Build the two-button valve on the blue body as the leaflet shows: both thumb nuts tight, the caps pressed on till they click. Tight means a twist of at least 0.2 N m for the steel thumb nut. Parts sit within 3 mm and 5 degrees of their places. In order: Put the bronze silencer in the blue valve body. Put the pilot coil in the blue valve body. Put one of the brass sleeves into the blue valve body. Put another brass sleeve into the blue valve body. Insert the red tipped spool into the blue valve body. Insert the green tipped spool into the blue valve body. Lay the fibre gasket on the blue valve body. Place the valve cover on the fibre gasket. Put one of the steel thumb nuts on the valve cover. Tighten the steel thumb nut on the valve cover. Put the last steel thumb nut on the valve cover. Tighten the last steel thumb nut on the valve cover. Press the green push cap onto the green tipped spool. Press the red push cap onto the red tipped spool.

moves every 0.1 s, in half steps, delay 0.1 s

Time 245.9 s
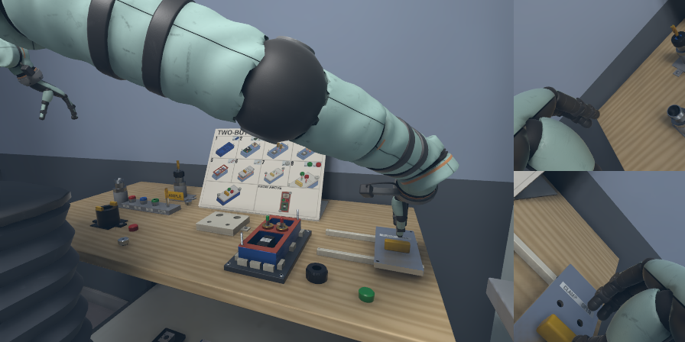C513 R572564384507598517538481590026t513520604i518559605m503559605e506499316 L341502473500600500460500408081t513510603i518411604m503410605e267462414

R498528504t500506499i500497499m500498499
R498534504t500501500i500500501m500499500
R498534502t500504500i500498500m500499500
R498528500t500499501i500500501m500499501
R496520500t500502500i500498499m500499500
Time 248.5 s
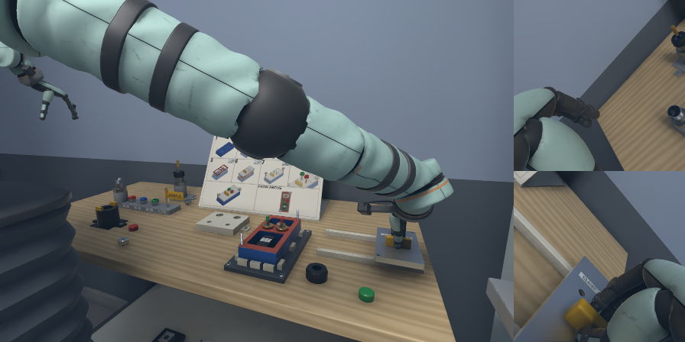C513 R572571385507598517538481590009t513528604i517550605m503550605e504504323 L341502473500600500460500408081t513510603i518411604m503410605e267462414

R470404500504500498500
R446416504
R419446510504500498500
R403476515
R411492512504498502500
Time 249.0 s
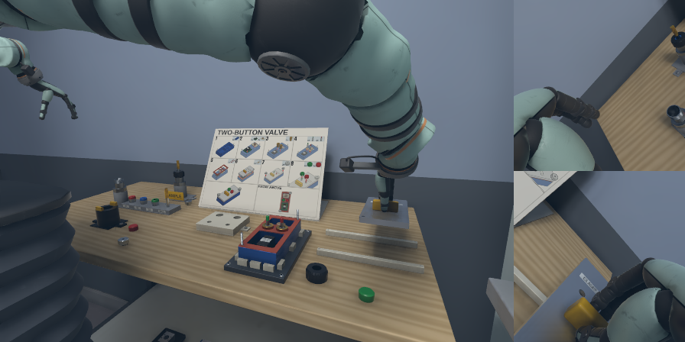C513 R562551386509598519539479590009t513529604i517551605m504550606e509483304 L341502473500600500460500408081t513510603i518411604m503410605e267462413

R429494507504496502500t500515495e497486480
R439494506504498500500e488530465
R442494504
R423492507504500500500
R403492509504500498500
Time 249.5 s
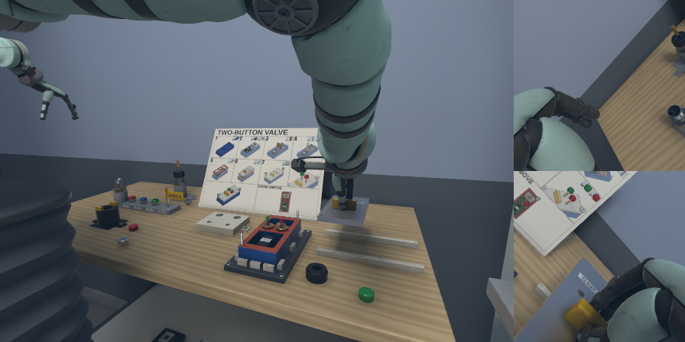C513 R543552389509597521538478590009t513528604i517550605m504550606e508480297 L341502473500600500460500408081t513510603i518411604m503410605e267462414

R397492511504500496500
R397492513504500498500
R401494513504500498500
R409496510504500498500
R429500507504500500500
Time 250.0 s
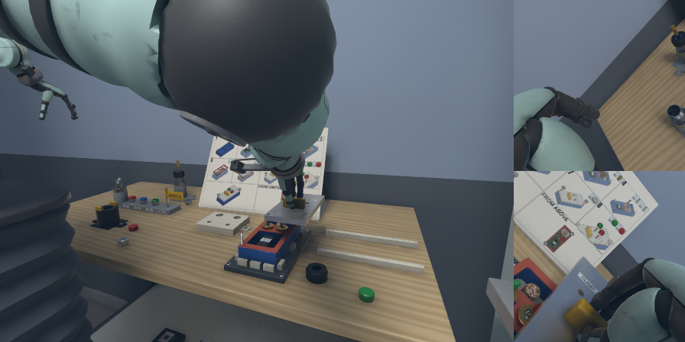C513 R516551392511597523538474589010t512528604i517550605m504550606e500498289 L341502473500600500460500408081t513510603i518411604m503410605e267463414

R452510505
R472516502502498500500
R486518499
R494510498
hold
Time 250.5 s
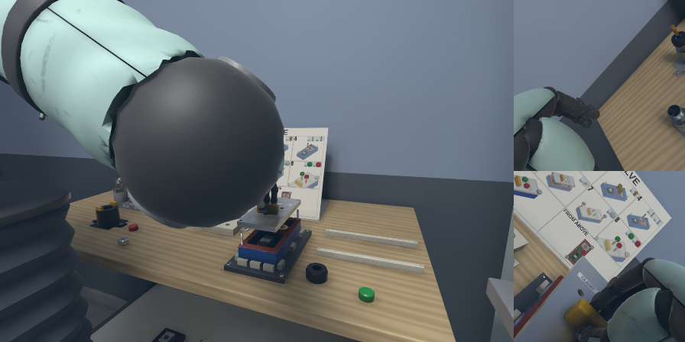C513 R504555393511596525538473589010t512528604i517550605m504550606e494508288 L341502473500600500460500408081t513510603i518411604m503410605e267463414

hold
hold
R500498498504500500500
R502504498
R500508498
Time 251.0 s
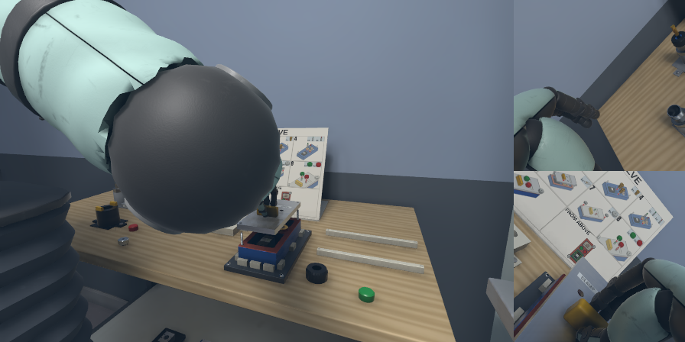C513 R504556393510596526538472588009t512528604i517550605m504550606e493509288 L341502473500600500460500408081t513510603i518411604m503410605e267463414

R498508498
R498506498
R498506498
R498502498
hold
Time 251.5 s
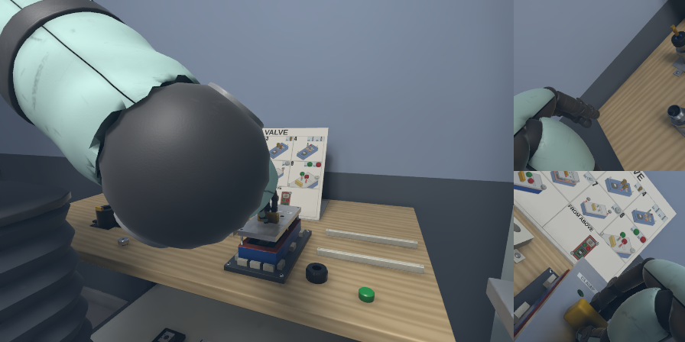C513 R504560393510596526538472588010t512528604i517550605m504550606e492511288 L341502473500600500460500408081t513510603i518411604m503410605e267463414

hold
R498504498
R498514498
R498518498
R498516498
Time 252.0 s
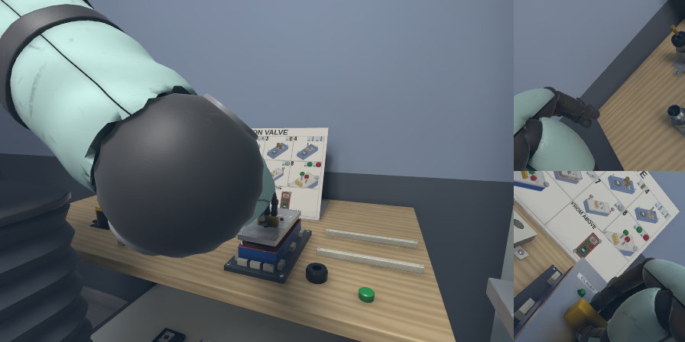C513 R504563393510596526538472588010t512528604i517550605m504550606e491512289 L341502473500600500460500408081t513510603i518411604m503410605e267463414

R498506498
hold
Rt502515495m500491496
R500498498
hold
R500500498t502511497i500492497m501494497
Rt501504499i500497499m500498499
Rt500499500i500501500m500501500
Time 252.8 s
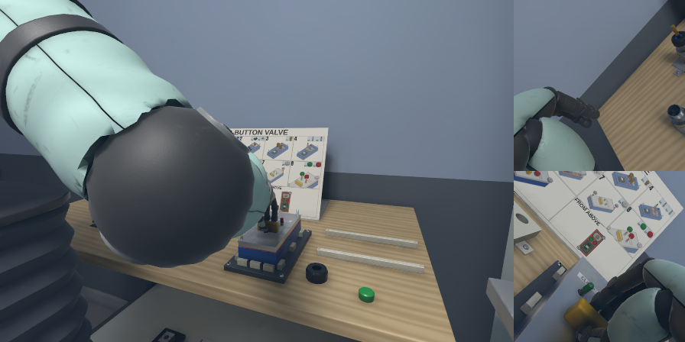C513 R504565393510596526537472588010t513528604i518551605m503551606e490514289 L340502473500600500460500408081t513510603i518411604m503410605e267463414

Rt500498500i500501500m500501500
R500500498500498500500t500497500i500501500m500501500
Rt500497500i500502499m500502499
Rt500493500i500505499m500507499
Rt500490501i500506500
Rt500489502i500504501
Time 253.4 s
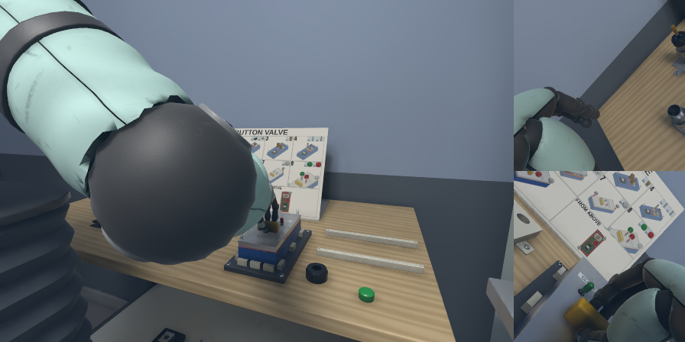C513 R504565393510596526537472589017t513526603i518556605m503556605e490513289 L340502473500600500460500408081t513510603i518411604m503410605e267463414

Rt500489502m500501500
R500498498t500489502
R500486498t500489502
R500474498498500502500t499489501
R500466500490502505500t500499500
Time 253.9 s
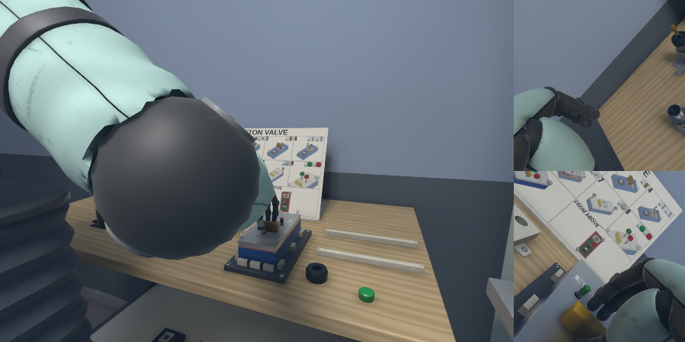C513 R504563393510596526537472589031t513515605i518558606m503559605e491513289 L340502473500600500460500408081t513510603i518411604m503410605e267463414

R500464504479500507500t500505500
R502464504473500510500t500507500
R502464502471500512500
R500470502477500508500
R500478500483500507500t500501499
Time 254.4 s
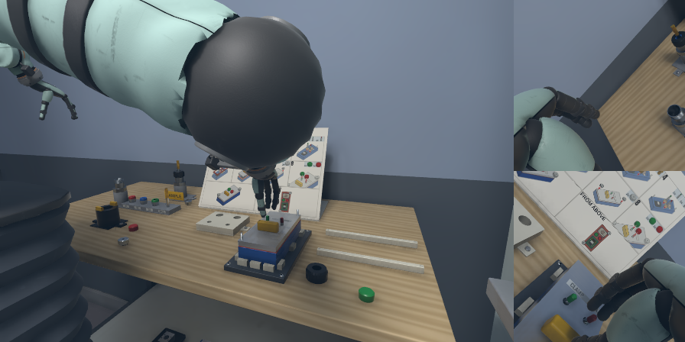C513 R504554394502600505539494592027t513519605i518558606m503559605e501501296 L340502473500600500460500408081t513510603i518411604m503410605e267463414

R500486498
hold
hold
hold
hold
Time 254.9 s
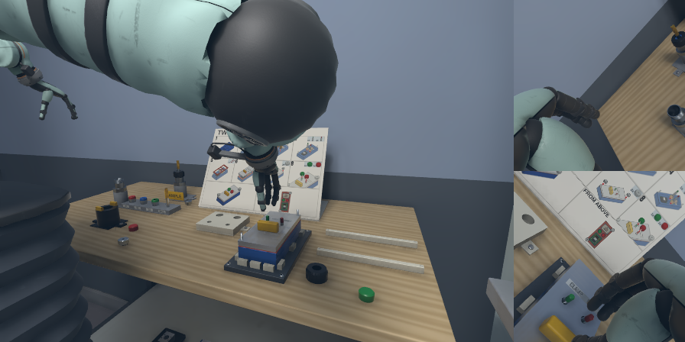C513 R504552393500600500539500592026t513520604i518558606m503559605e504497299 L340502473500600500460500408081t513510603i518411604m503410605e267463414

Rt500497501i500505501m500502500
Rt500488502i501515502m501510502
Rt500478501i502524500m501520502
Rt500475498i502523498m502526500
Rt500481497i501516497m502521498
hold
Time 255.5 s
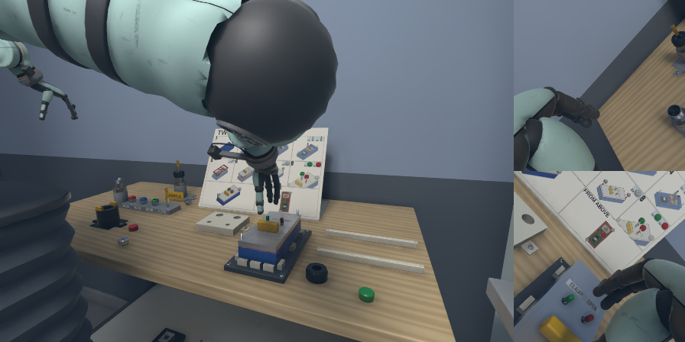C513 R504553394500600500539500592067t513500606i519582606m504578607e504497299 L340502473500600500460500408081t513510603i518411604m503410605e267463414

hold
hold
R484498501500492500500t500507501i500497501m500497500
R466498506500484500500t500513501i500492501m500492500
R447496508500474500500t500515501i500488501m500488500
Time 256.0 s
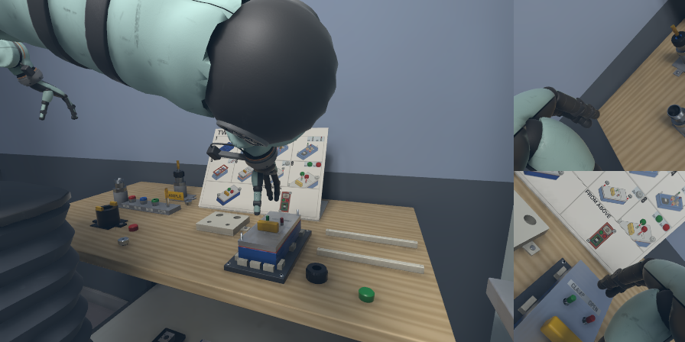C513 R503553394500600500536500593081t513492604i520588605m506589605e504498299 L340502473500600500460500408081t513510603i518411604m503410605e267463414

R433496509500468500500t500512500m500488500
R425498511500464500500t500505500i500495498m500488500
R423498513500462500500t500505500i501494499m500495500
R425496513500462502500i500498500m500495500
R425498513500464502500i500496500
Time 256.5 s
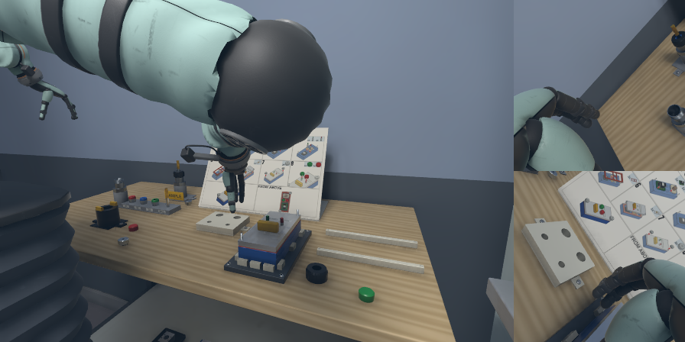C513 R485553397501600500507500600053t513507605i520573605m506572605e504500303 L340502473500600500460500408081t513510603i518411604m503410605e267463414

R423498513500464502500t500503500i500499500m500498500
R425498511500462500500t500509499i500496499m500496499
R425498511502462500500t500499500i500500499m500499500
R423498511500462502500t500497500i500499500
R425498513500464502500t500496500
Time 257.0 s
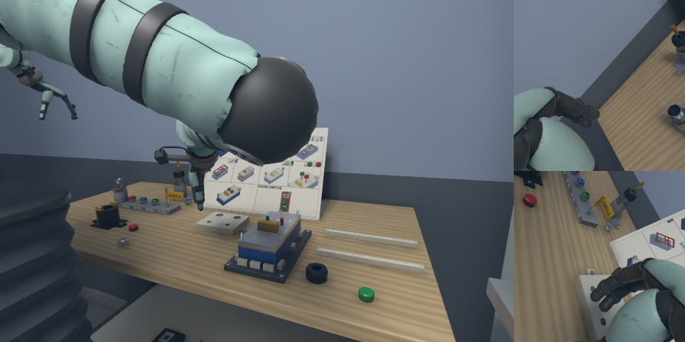C513 R464553401501600500471500596042t513514604i520569605m506568605e503504313 L340502473500600500460500408081t513510603i518411604m503410605e267463414

R425498513500464502500
R423498511500462502500
R423496511500462500500e482522553
R425496513500464500500
R425498513500464502500
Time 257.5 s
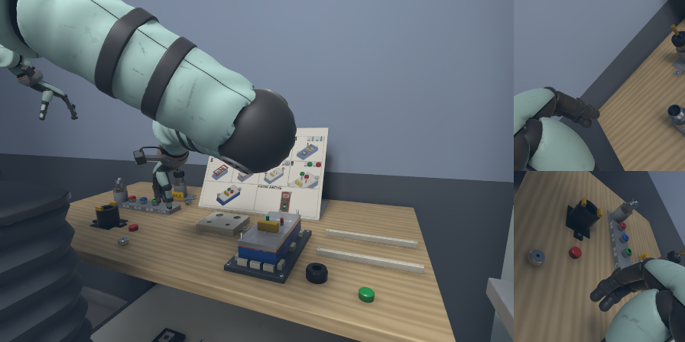C513 R442553405501600500439501579046t513510604i520569605m506569605e500510328 L340502473500600500460500408081t513510603i518411604m503410605e267462414

R425498511500462502500
R425498511500462502500
R425498511500464500500
R429504511500466500500
R445526508502472502500
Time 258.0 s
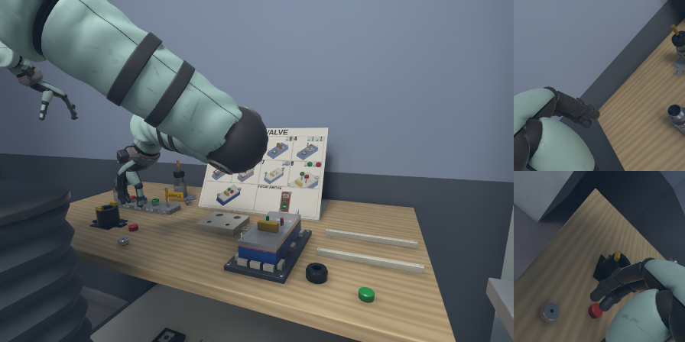C513 R421554409501600499415501553046t513510604i520569605m506569605e492513346 L340502473500600500460500408081t513510603i518411604m503410605e267462414

R462550503502482502500
R482558499500492500500e468534496
R496558498500498500500
R502546498
R502530496
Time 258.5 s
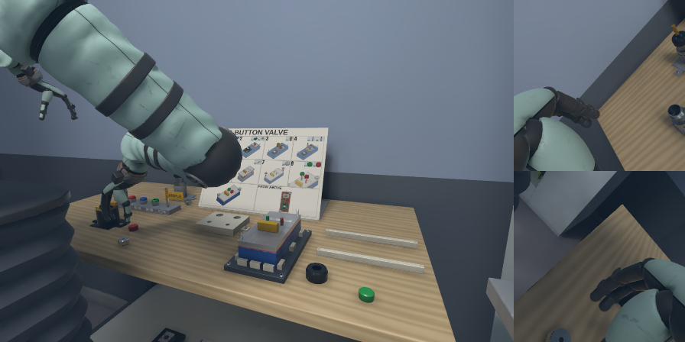C513 R412567410500600499408500539046t513510604i520569605m506569605e483520350 L340502473500600500460500408081t513510603i518411604m503410605e267462413

R500512496
hold
R502498498
hold
R502500498t500502500i500498500m500498500
R500512500t500506500
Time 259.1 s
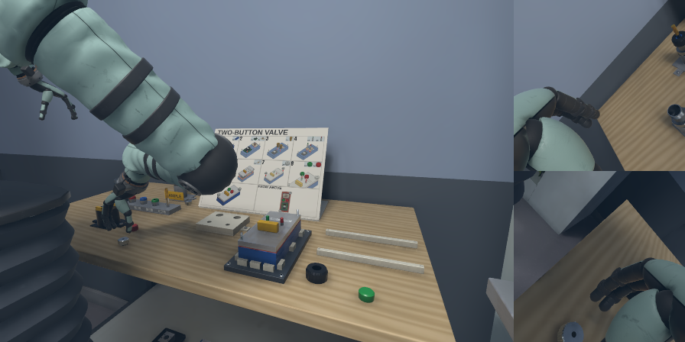C513 R412571410500600500408500539046t513510604i520569605m506569605e482522349 L340502473500600500460500408081t513510603i518411604m503410605e267462413

R500524500t500502500
R500526500502498500500i500499500
R500526500
R500522500t500499500
R502516498
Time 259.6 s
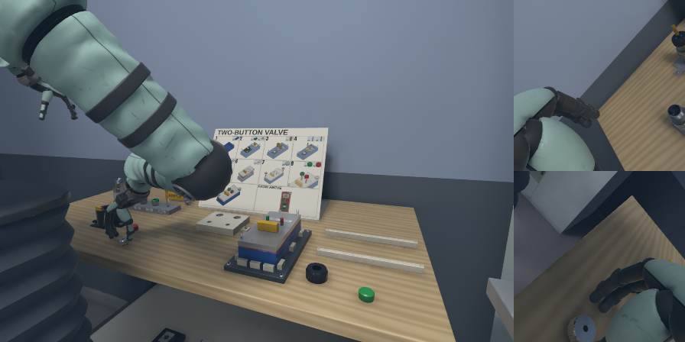C513 R412578411500600500408500538042t513513604i520567605m506567605e480524348 L340502473500600500460500408081t513510603i518411604m503410605e267462414

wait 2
R500498498
hold
Rt500503500i500497500m500497500
Rt500505500i500495500m500495500
Ri500495500m500495500
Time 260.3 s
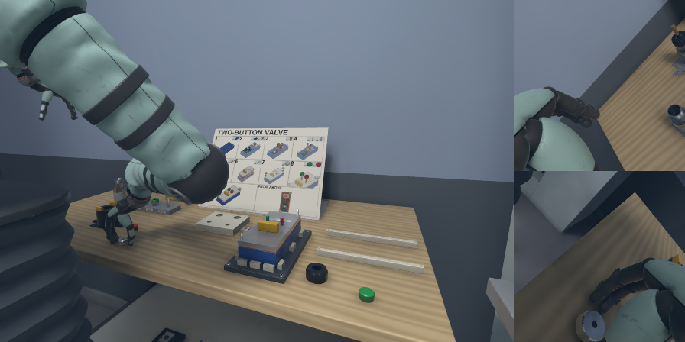C513 R412581411500600500408500538041t513513604i520566605m506566605e479524348 L340502473500600500460500408081t513510603i518411604m503410605e267462414

Rt500504500i500495500m500495500
Rt500504500i500495500m500495500
Rt500504500i500495500m500495500
Rt500504500i500495500m500495500
Rt500504500i500495500m500495500
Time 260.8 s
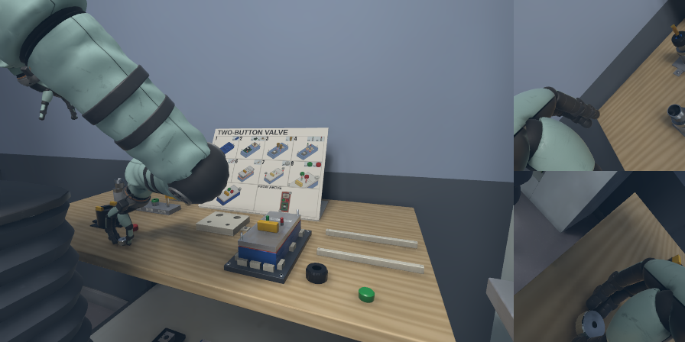C513 R412580411500600500408500538026t513519604i520558605m506558605e479524348 L340502473500600500460500408081t513510603i518411604m503410605e267462414

Rt500504500i500495500m500495500
Rt500499500i500495500m500500499
Rt500502500i500499500m500498499
Rt500509498i500497499m500495498
Rt501516496i499495498m499493498
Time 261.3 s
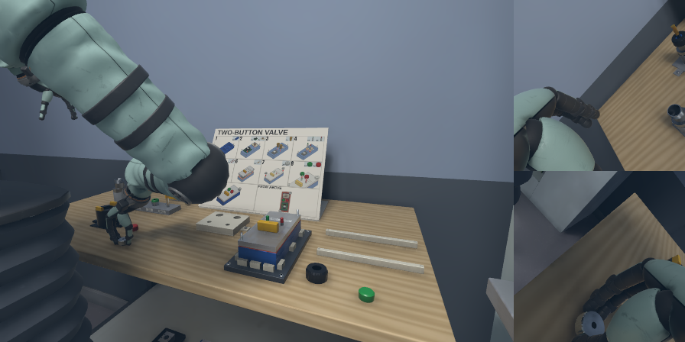C513 R412580411500600500408500538022t513520605i520553606m506555605e479524348 L340502473500600500460500408081t513510603i518411604m503410605e267462414

Rt501516496i499494498m499493498
R502494496t501516496i499493498m500492498
R500474496500498500500m500491497
R500452498500492500500
R502426498500486500500t502516495i498492497
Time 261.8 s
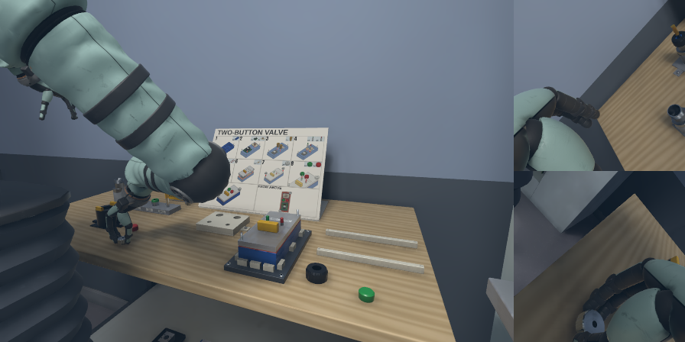C513 R412578411500600500407500538019t513522605i520552605m505554606e480524348 L340502473500600500460500408081t513510603i518411604m503410605e267462414

R502406498500480500500t502517495
R515406493500472500500
R531416486498468502500e535450520
R550446479498464502500
R564478474500462500500
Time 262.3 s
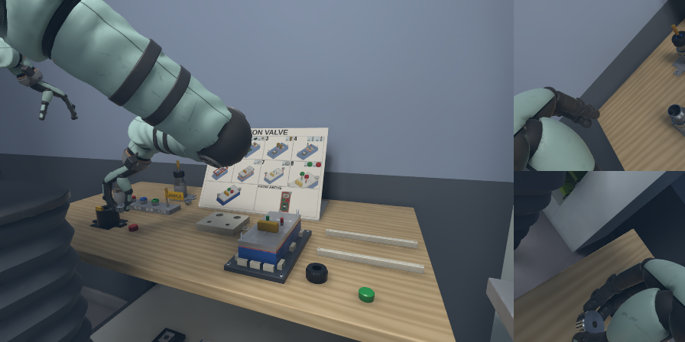C513 R415556410500600500402500517018t513522605i520552605m505554606e489511355 L340502474500600500460500408081t513510603i518411604m503410605e267462414

R572492471500462500500
R576496471498462500500
R576498473498462500500
R576500473498462500500
R576498471500462500500
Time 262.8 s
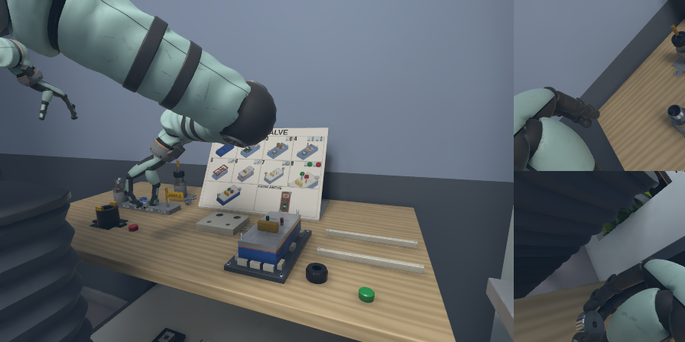C513 R435553403500600501402500481018t513522605i520552605m505554606e497503350 L340502473500600500460500408081t513510603i518411604m503410605e267462413

R574498471500462500500
R574498471498462498500
R576498471498460498500
R576500471500460500500
R574500471500462500500
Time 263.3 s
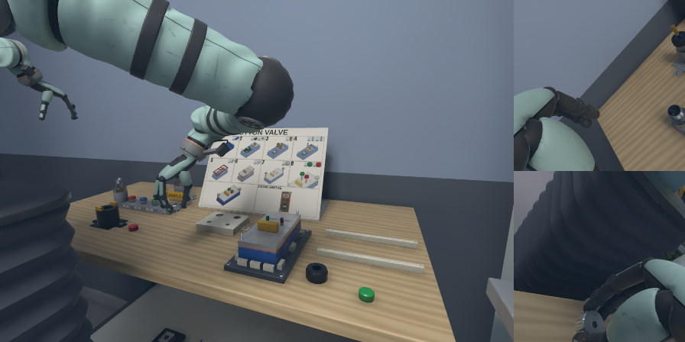C513 R455553396500600500415500447018t513522605i520552605m505554606e503497345 L340502473500600500460500408081t513510603i518411604m503410605e267462413

R574498471498462498500
R576498471498462498500
R576498471500462498500
R574498471500462498500
R568500473500464498500
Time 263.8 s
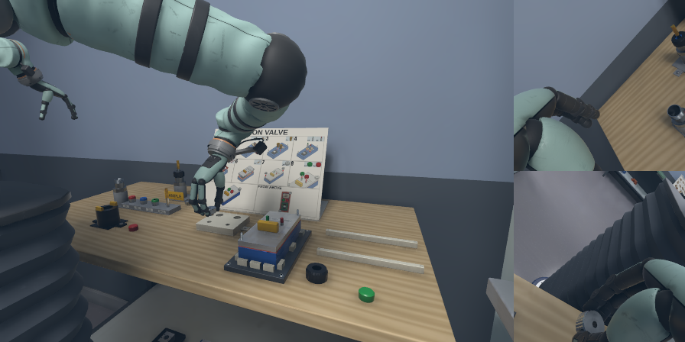C513 R476553388500600501439500421018t513522605i520552605m505554606e506491341 L340502473500600500460500408081t513510603i518411604m503410605e267462413

R560504476498470500500
R541512481498478500500
R525520488500486498500t500517495m500491496
R513524493
R504524496
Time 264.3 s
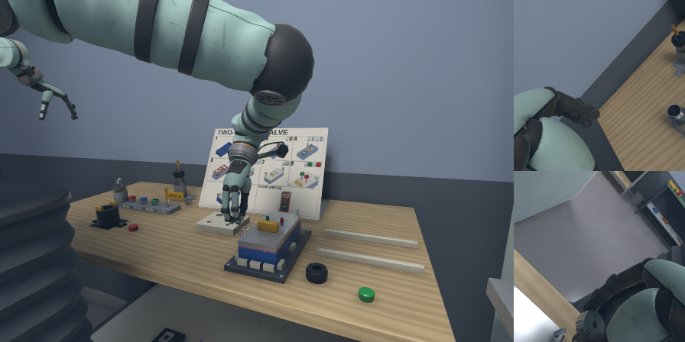C513 R490556383500600500460500408018t513522605i520552605m505554606e507490339 L340502473500600500460500408081t513510603i518411604m503410605e267462413

R500514498500498500500
R500502498
hold
hold
R500502498
R500508498
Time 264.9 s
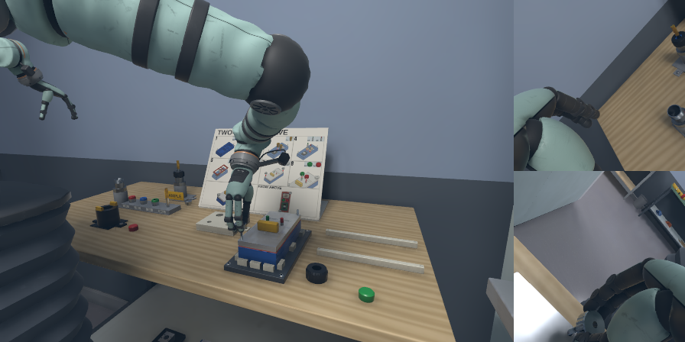C513 R491560383500600500462500408018t512522605i520552605m506554606e506492339 L340502473500600500460500408081t513510603i518411604m503410605e267462413

R500510498
R500510498
R500512498
R498512498500502500500
R498506498500516500500t502517495
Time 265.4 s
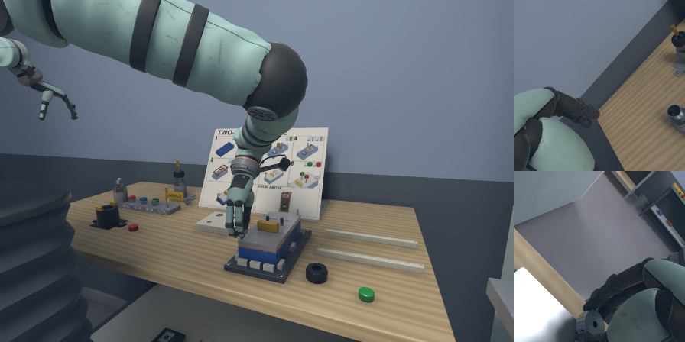C513 R491563383500600500462500408018t512522605i520552605m506554606e505495339 L340502473500600500460500408081t513510603i518411604m503410605e267462413

R498500500502530500500e499508488
R498500498502536500500
R500500498500534500500
R500498500500520500500
hold
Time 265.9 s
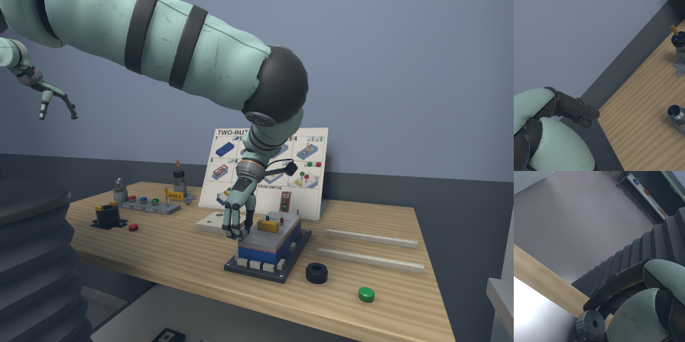C513 R491565383500600500440500420018t512523605i520552605m506554605e505496336 L340502473500600500460500408081t513510603i518411604m503410605e267462413

R500500500500502500500
hold
Rt502513496i499494498m499493497
Rt501504499i500498499m500498499
Rt500499500i500501500m500501500
